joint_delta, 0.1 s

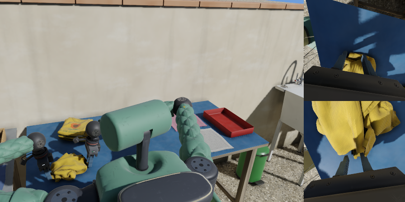R joints 95 25 -99 117 91 -72 0, 612 91 829, -1 17 -99, 100 1 0, 34. L joints 100 70 -105 130 94 -75 -31, 580 298 830, 0 -17 -98, 100 1 0, 44. Torso joints 521. Base. Camera -552 253 1736, 83 -37 -41, -38 -92 5

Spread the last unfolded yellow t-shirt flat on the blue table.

R495498496500492503504500 L504497485501493511503500 B500500500
